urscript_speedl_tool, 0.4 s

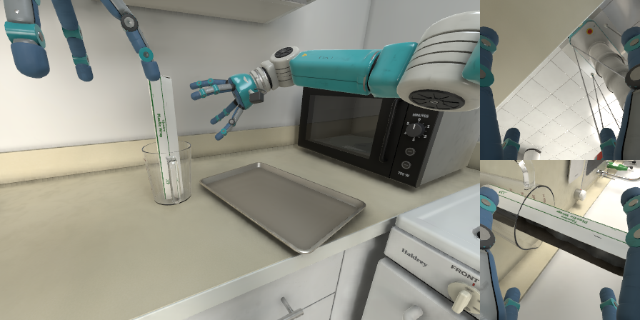R -79 56 505, -89 45 -12, -44 -75 49, 126, tips 0 -73 123, 72 0 123, 0 72 123, -72 0 123. L -160 -15 210, 0 100 0, 91 0 41, 126, tips 0 73 123, 73 0 123, 0 -73 123, -73 0 123. Camera 294, 0 34 94, 100 0 0

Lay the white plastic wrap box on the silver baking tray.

speedl(in_tool([-0.010, 0.031, 0.066, -0.54, 0.08, 0.39]), a=5) # right
rq_move(0) # right
set_thumb([0.000, 0.000, 0.000]) # right
set_index([0.000, 0.000, 0.000]) # right
set_middle([0.000, 0.000, 0.000]) # right
set_ring([0.000, 0.000, 0.000]) # right
speedl(in_tool([0.000, 0.000, 0.000, 0.00, 0.00, 0.00]), a=5) # left
rq_move(0) # left
set_thumb([0.000, 0.000, 0.000]) # left
set_index([0.000, 0.000, 0.000]) # left
set_middle([0.000, 0.000, 0.000]) # left
set_ring([0.000, 0.000, 0.000]) # left
